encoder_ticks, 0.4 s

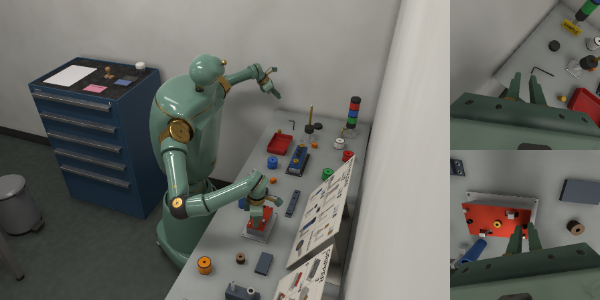R joints 58 56 -34 104 126 -142 -110, 494 -367 73, -1 1 -100, 30 -95 -1, 13. L joints 145 133 -110 140 92 -102 -118, 341 528 151, 59 27 -76, 42 -91 1, 19. Torso joints 232. Base. Camera 789 -1327 1157, -32 74 -59, 93 37 -4
2703,2687,1659,3229,3480,434,797,13,3702,3564,797,3646,3090,885,704,19,232,0,0,2048

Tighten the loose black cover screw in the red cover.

2676,2678,1675,3226,3456,441,657,13,3703,3565,794,3645,3087,887,703,19,233,0,0,2048
